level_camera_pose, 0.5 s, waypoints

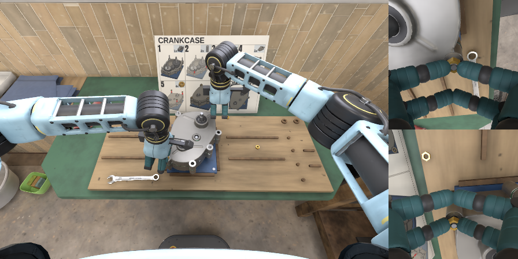R 89 501 423, 7 100 0, -9 1 -100, 0, tips 19 -6 108, 19 6 108, -19 11 110, -19 -11 109. L -102 500 240, -8 100 2, -18 0 -98, 5, tips 19 11 107, 19 -10 108, -19 -5 107, -19 5 108. Base. Head 0 55. Camera 605, 0 82 57, 100 0 0
R522625356507600500491501400000t500500500i500500500m500500500r500500500 L475625310492600502482500402005t500500500i500500500m500500500r500500500 B500500500 E500500

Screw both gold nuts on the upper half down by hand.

R522625355507600499480500402019t500488501i500511501m500507499r500495500 L475625310492600502471500404018t500506502i500493501m500488501r500511501
